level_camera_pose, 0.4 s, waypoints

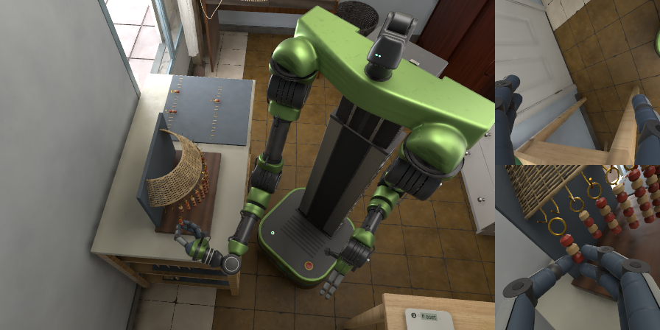R -245 1206 436, -61 16 78, 72 51 46, 6, tips 0 -12 145, 12 13 147, -12 9 145. L 323 1318 258, -31 85 -43, 51 53 68, 126, tips 0 75 145, 12 -74 147, -12 -74 146. Base. Camera 1340, 0 86 51, 100 0 0
R439802359439516578572551546006t500500500i500500500m500500500 L581829314469585457551553568126t500500500i500500500m500500500 B500500500

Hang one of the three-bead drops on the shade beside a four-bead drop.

R436797360462510592584545530003t500502499i500497499m500499500
